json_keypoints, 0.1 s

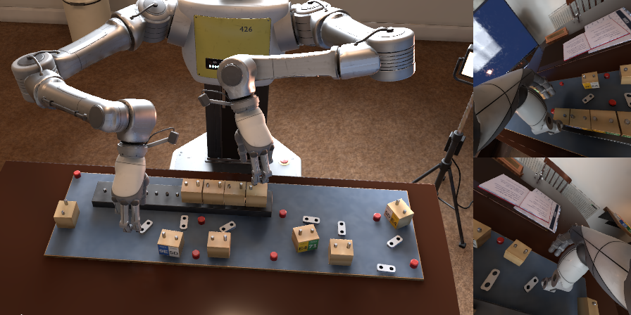R 682 -175 109, -1 0 -100, 99 -10 -1, 60, tips 12 12 134, 26 89 136, 7 89 135, -11 43 71. L 564 77 157, 1 -2 -100, -84 -54 0, 60, tips 12 -13 134, 25 -89 135, 7 -89 135, -11 -44 71. Base. Camera 1442 103 1116, -69 -5 -72, -7 100 1
{"right": {"points": [682.4, -174.5, 228.7, 641.6, -170.5, 109.0, 721.5, -178.9, 108.4], "thumb": [12.3, 12.4, 133.9], "index": [25.5, 88.5, 135.5], "middle": [6.5, 89.4, 135.0], "ring": [-10.7, 43.4, 71.3]}, "left": {"points": [562.6, 78.6, 276.7, 530.2, 55.1, 156.7, 597.6, 97.9, 156.7], "thumb": [12.4, -12.9, 133.6], "index": [25.2, -88.9, 135.4], "middle": [7.0, -89.0, 135.3], "ring": [-11.0, -43.6, 70.9]}, "base": [0.0, 0.0, 0.000]}

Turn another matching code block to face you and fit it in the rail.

{"right": {"points": [696.6, -131.2, 218.6, 656.6, -127.2, 98.7, 736.2, -135.6, 98.5], "thumb": [11.9, 12.1, 134.0], "index": [25.6, 88.3, 135.5], "middle": [6.5, 89.7, 135.0], "ring": [-10.7, 43.4, 71.4]}, "left": {"points": [564.8, 142.6, 275.7, 538.9, 112.6, 155.6, 592.8, 171.2, 155.7], "thumb": [12.3, -13.2, 133.6], "index": [25.2, -88.8, 135.4], "middle": [7.0, -88.8, 135.3], "ring": [-11.0, -43.5, 71.1]}, "base": [0.2, -0.1, 0.001]}
